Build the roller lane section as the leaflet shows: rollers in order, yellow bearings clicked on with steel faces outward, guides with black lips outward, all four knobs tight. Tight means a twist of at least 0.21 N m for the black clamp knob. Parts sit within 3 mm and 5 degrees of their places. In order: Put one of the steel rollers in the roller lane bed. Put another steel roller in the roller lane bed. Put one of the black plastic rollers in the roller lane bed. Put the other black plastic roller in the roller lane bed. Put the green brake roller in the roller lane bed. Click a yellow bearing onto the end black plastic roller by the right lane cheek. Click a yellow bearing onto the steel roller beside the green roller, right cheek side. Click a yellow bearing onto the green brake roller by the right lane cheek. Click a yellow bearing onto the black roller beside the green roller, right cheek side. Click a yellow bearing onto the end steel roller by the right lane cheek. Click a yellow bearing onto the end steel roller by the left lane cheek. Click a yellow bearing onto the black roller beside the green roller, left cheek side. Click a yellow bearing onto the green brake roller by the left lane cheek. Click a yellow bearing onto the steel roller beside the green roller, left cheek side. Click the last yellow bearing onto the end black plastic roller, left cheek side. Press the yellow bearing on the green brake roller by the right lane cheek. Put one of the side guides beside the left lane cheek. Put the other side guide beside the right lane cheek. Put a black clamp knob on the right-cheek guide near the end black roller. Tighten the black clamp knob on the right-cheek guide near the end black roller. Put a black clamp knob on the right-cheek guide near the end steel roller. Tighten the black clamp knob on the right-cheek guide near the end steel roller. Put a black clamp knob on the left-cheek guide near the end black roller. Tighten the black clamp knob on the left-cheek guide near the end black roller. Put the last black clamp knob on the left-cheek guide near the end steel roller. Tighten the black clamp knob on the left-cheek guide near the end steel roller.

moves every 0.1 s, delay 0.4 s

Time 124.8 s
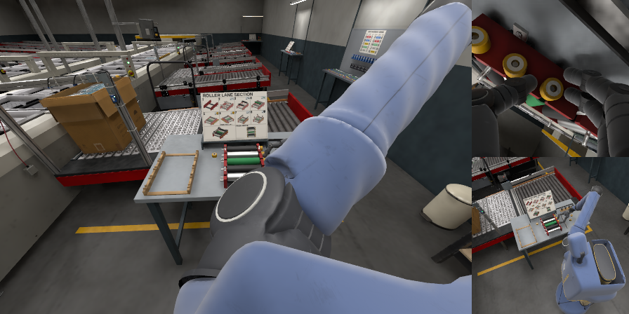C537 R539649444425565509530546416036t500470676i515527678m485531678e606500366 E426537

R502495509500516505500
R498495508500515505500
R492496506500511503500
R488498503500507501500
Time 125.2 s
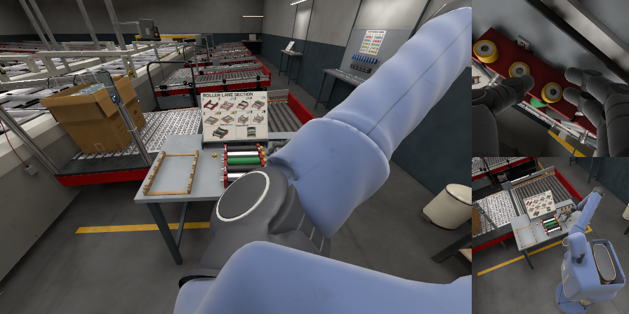C537 R545649446424563514522547414040t500467677i515529678m485530678e610502363 E426537

R486498501
R484498499
R484499499501500501500m500499501
hold
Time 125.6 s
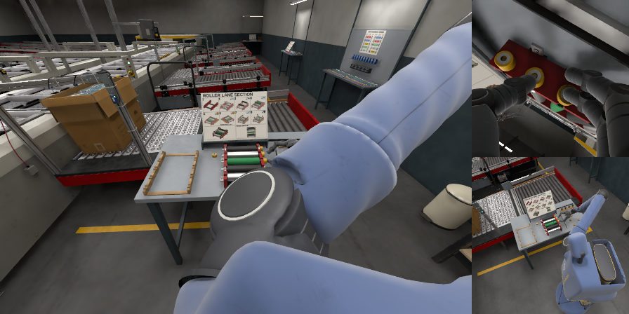C537 R543647450424558528503547412037t500469677i515529678m485530678e617506356 E426537

hold
hold
R498498501t500497500i500503500m500504502e507512498
R510496501502501500500m500504503
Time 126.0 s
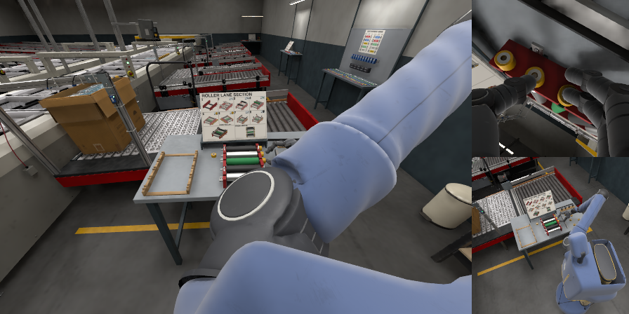C537 R541647450424559529503547412037t500469677i515529678m485529677e615505356 E426537

R523487502510497494500m500504502
R533477504520491488500m500501500
R537478508527486483500
R536488512529484480500m500499499
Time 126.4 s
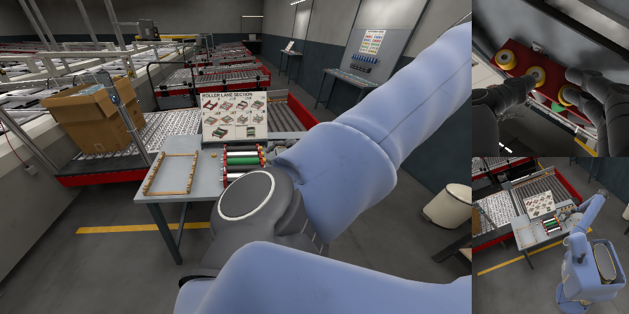C537 R543647450424558529504548412040t500468677i515530678m485531678e617506355 E426537

R535495514528482478500
R534498514526482477500
R532499513525482477500
R531498512525481476500
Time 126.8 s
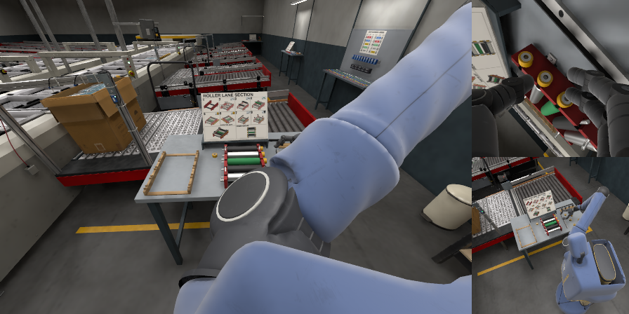C537 R555640453430562535523566429043t500466677i515532678m485533679e614497353 E426537

R532497511524480475500
R531498512523480474500
R532499513521480473500
R533499513520480473500
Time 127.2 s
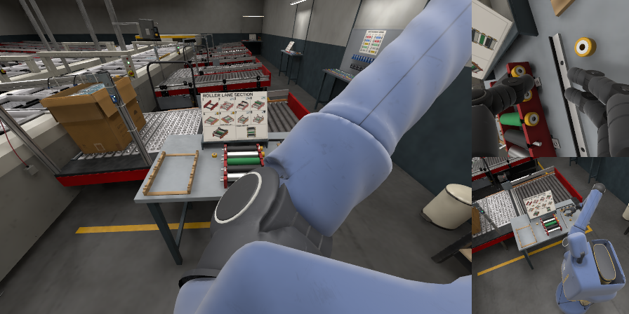C537 R572640460442568545565572475043t500466677i515532678m485532678e605489358 E426537

R533499513519479472500
R534500513518479471500e483507522
R532505513516480472500
R530511513513482473500
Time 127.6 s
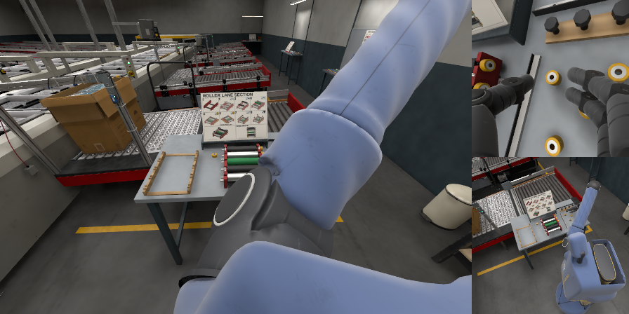C537 R587640466455572552589542519043t500466677i515532678m485532678e596485366 E426537

R517517510509486480500
R504519506506492488500
R498512502503497494500
hold
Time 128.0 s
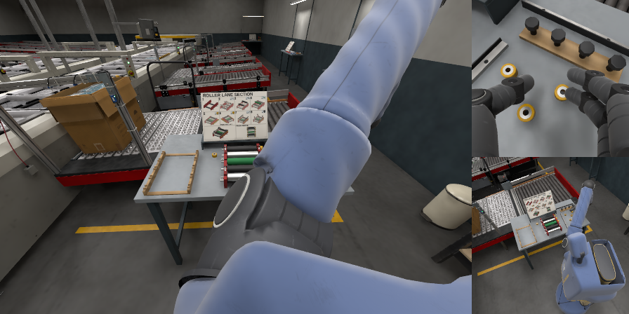C537 R602641472468574559586496552043t500466677i515532678m485532678e588485374 E426537

hold
hold
R499499499
hold
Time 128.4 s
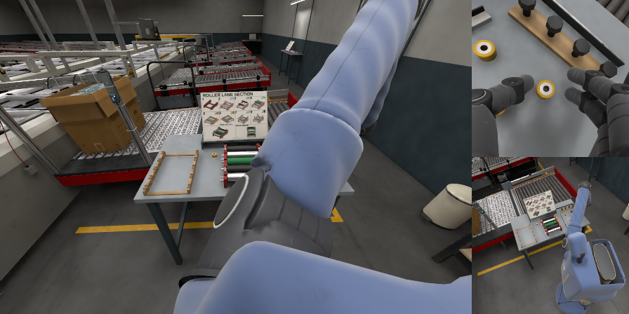C537 R605648475473575561577479560043t500466677i515532678m485532678e584490381 E426537

R499500499
hold
hold
hold
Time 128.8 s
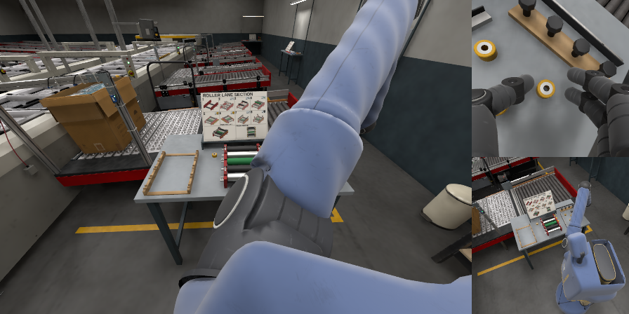C537 R605648475474575561577479560043t500466677i515532678m485532678e583490382 E426537

R498507501t500501500i500499500m500499500
R496515504
R496519505
R498516503
R499509500501500500500
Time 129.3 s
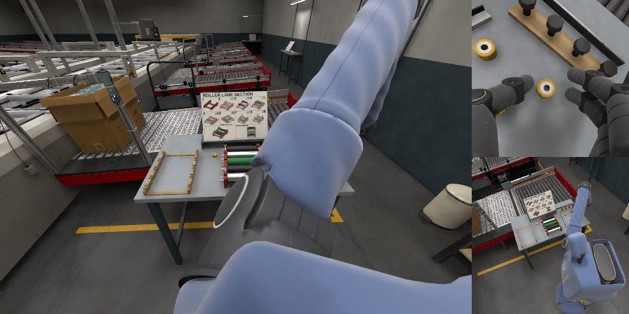C537 R605648474474575561577479560043t500466677i515532678m485532678e583490382 E426537

hold
Rt500504501i500494500m500494500
hold
Rt500504501i500494500
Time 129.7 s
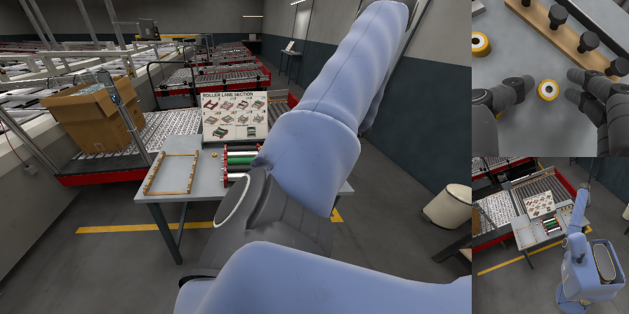C537 R604655476473575561577479560041t500467677i515531678m485531678e584497385 E426537

Rt500505500i500495500m500495500
Rt500505499i500496499m500496499
Rt500513496i500490497m500489497
Rt500517493i500487495m500486495
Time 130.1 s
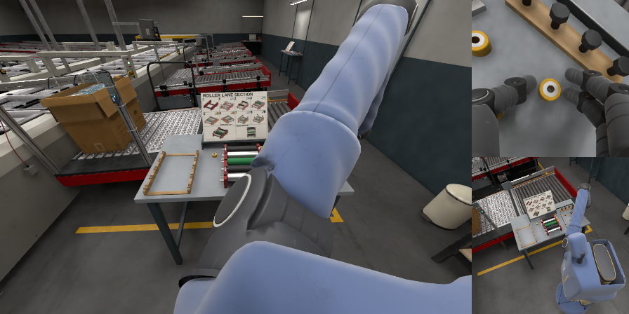C537 R604656476473574562578479559034t500471677i515527678m485528678e585498385 E426537

Rt500515494i500489496
Rt500512496
Rt500509498i500499501
Rt500508498i500501501m500485496
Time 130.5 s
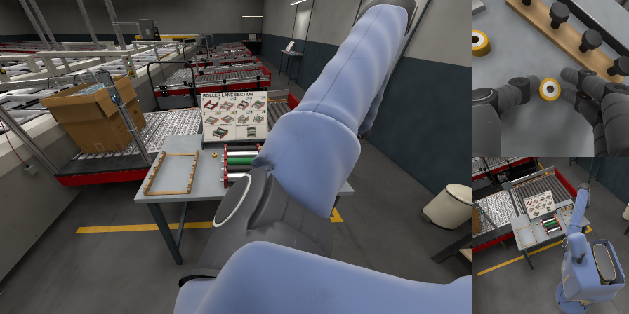C537 R604656476473574561578479560024t500476676i515521677m485524678e585498385 E426537

Rt500503499i500505502m500491498
Rt500499500i500508502m500494499
Rm500495499
Ri500505502
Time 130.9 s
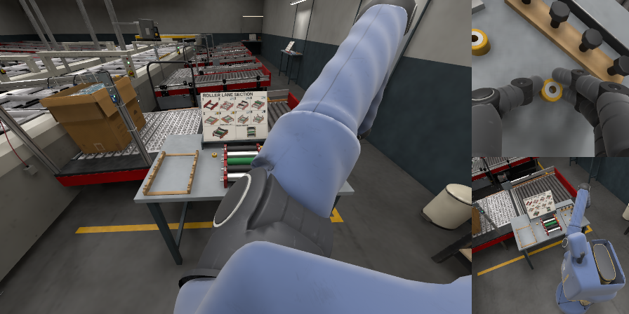C537 R604656476473574562577478559016t500479675i515511674m485525678e585498385 E426537

R498498499m500493498
Rt500503500i500499500m500492498
hold
Rt500504499
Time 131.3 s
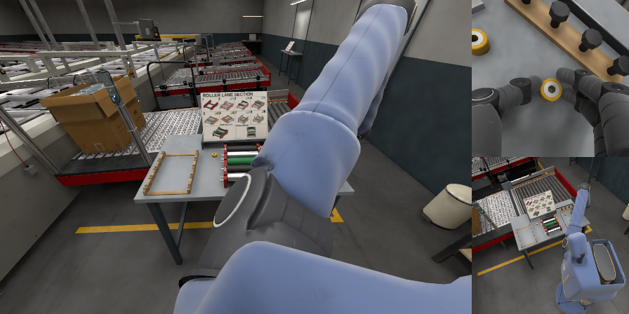C537 R604656476473574562577478559022t500477676i515518676m485525678e585498385 E426537

Rm500494498
R499497499500501500500m500493498
R499486499498503504500t500508497i500497499m500490497
R496474498495506509500t500512496i500493498m500487496e506488488
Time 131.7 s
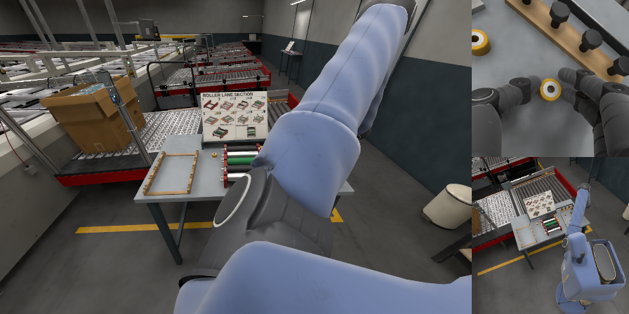C537 R604656476473574562577478559022t500476676i515519677m485524678e585497385 E426537

R486470488490511516500t500513495i500493497m500486495e510482480
R474474476485516523500m500485495
R465483470482519527500t500514495i500495498m500482494
R463493469479520528500t500516494i500495499m500479493
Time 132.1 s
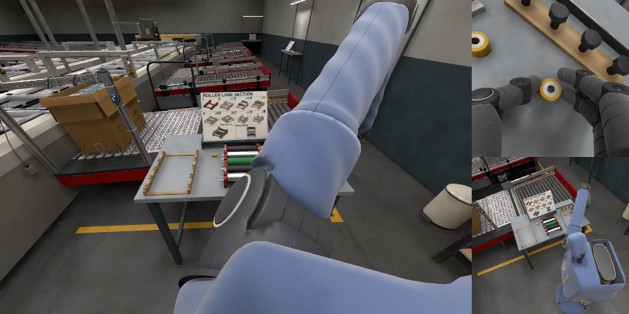C537 R604654476473574561579481558022t500477676i515518677m485524678e585496384 E426537

R463498470478520527500t500519492i500493497m500477491
R463499470476519525500t500521491i500493497m500474490
R463499469475519524500t500522490i500493497m500471488
R464499469474519523500t500520491i500496499
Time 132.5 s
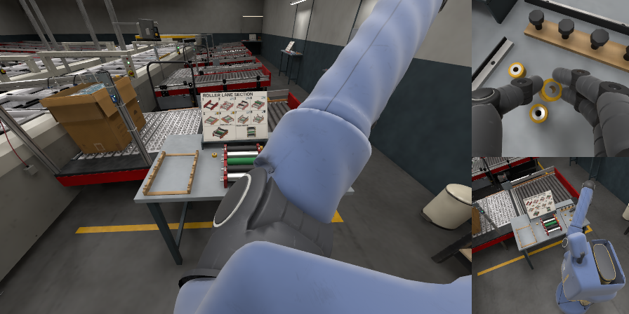C537 R595644468462576553590517539016t500479675i515511674m485525678e590486374 E426537

R464499470473519522500m500469488
R464499470471519521500t500518493i500500501m500471490
R463500469470518519500t500517493i500501501m500474491
R461501468469517518500t500515494i500502501m500475491
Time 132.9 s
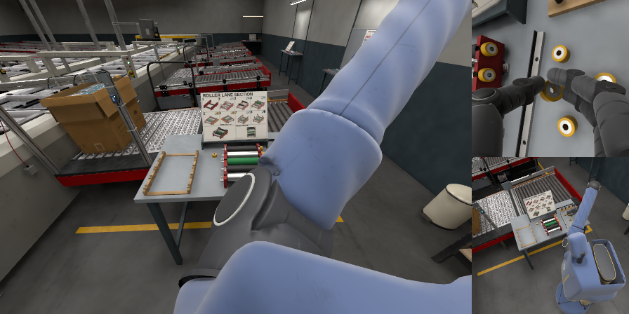C537 R579644454448575541582557500010t500482675i515503671m485526679e597485365 E426537

R460504467468516516500t500512496i500504502m500476492
R461508469470515514500t500510497i500505502m500478492e517523497
R466511479478511509500t500509497i500505502m500479493e513524503
R474511491486506505500t500508497i500504502m500480493
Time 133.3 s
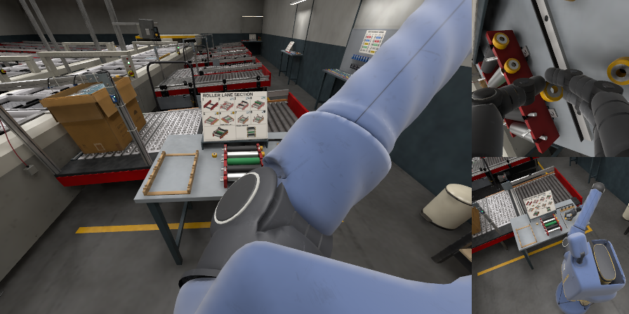C537 R566644443436571529559569458009t500482675i515502671m485527679e604487358 E426537

R484507497t500508497i500503501
R494502499498500501500t500503499i500506502m500482494
Rt500501500i500507503m500486496
Ri500506502
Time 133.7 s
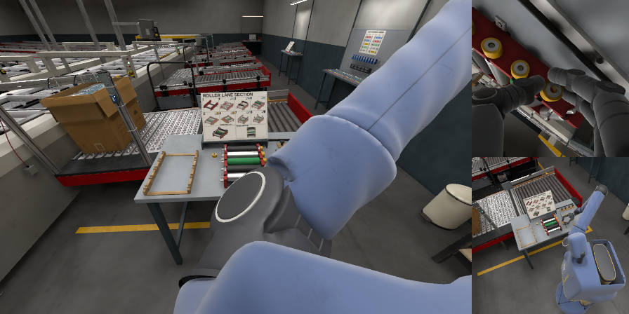C537 R548648429426565515529551419013t500481676i515506673m485526679e610493355 E426537

R499499500500499500500t500506498i500502501m500487496
R498498502500496500500m500488496
R497497503500494500500
R497498502500495500500
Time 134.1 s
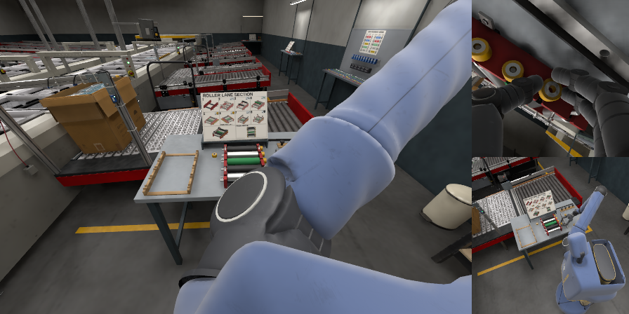C537 R545650428424564512526546415017t500478677i515512675m485524679e611496357 E426537

R497499500
R496498499
R494498499
R493499499
